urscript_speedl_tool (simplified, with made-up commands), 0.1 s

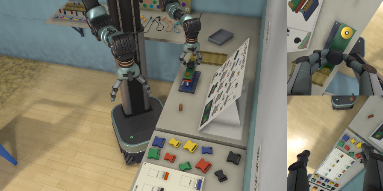R -111 780 861, 0 100 0, 95 0 31, 126, tips 0 -75 146, 12 74 147, -12 74 147. L 185 970 1282, 1 100 0, -100 1 -6, 33, tips 0 26 145, 12 -24 146, -12 -25 146. Base. Camera 1102, -5 68 73, 100 8 0

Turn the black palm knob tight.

right: speedl(in_tool([0.000, 0.000, 0.000, 0.00, 0.00, 0.00]), a=5)
right: rq_move(0)
right: set_thumb([0.000, 0.000, 0.000])
right: set_index([0.000, 0.000, 0.000])
right: set_middle([0.000, 0.000, 0.000])
left: speedl(in_tool([0.003, 0.004, 0.005, 0.02, -0.01, 1.95]), a=5)
left: rq_move(217)
left: set_thumb([0.000, 0.000, 0.000])
left: set_index([0.000, 0.000, 0.000])
left: set_middle([0.000, 0.000, 0.000])
set_base([0.000, 0.000, 0.00])
